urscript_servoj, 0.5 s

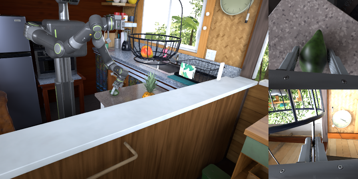R joints 81 -7 53 72 -57 -43, 701 200 1475, 25 97 0, -97 25 0, 7. L joints -12 30 109 -130 106 -138, 276 326 877, -25 -31 -92, -54 83 -13, 57. Torso joints 865. Camera 1554 -412 1527, -74 56 -39, 58 81 6
servoj([1.4064, -0.1200, 0.9298, 1.2626, -0.9930, -0.7490]) # right
rq_move(239) # right
servoj([-0.2094, 0.5260, 1.8957, -2.2725, 1.8489, -2.4163]) # left
rq_move(124) # left
set_torso([0.865])

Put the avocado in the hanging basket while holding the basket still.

servoj([1.4038, -0.1207, 0.9333, 1.2626, -0.9916, -0.7548]) # right
rq_move(244) # right
servoj([-0.2004, 0.5935, 1.9749, -2.1812, 1.8861, -2.3290]) # left
rq_move(138) # left
